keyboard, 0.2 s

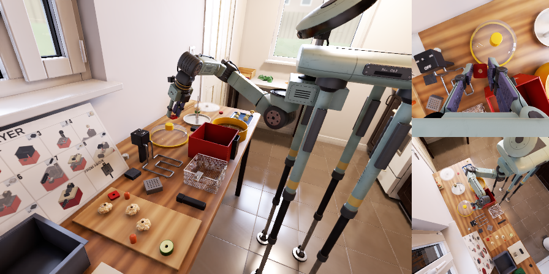R -123 343 838, -31 90 30, 71 1 70, 30. Base. Camera 546, 3 48 88, 100 -7 0

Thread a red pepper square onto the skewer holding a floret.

> d13 r8 w49 e8 x2
